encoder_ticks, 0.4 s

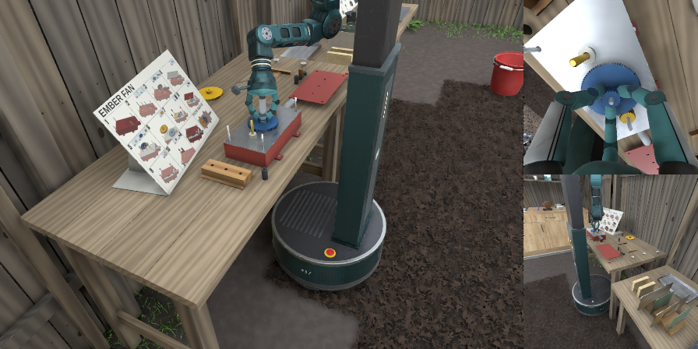R joints -64 -11 113 33 -76 123, 155 277 916, 2 3 -100, 49 -87 -2, 23, tips 0 -19 153, 17 10 153, -17 10 152. Torso joints 835. Base. Camera -361 1184 1543, 39 -66 -64, -88 -46 -6
1325,1922,3329,2419,1178,3449,23,0,-19,153,17,10,153,-17,10,152,835,0,0,2048

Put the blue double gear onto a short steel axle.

1324,1921,3309,2422,1196,3436,8,0,-7,147,3,0,145,-5,3,146,835,0,0,2048
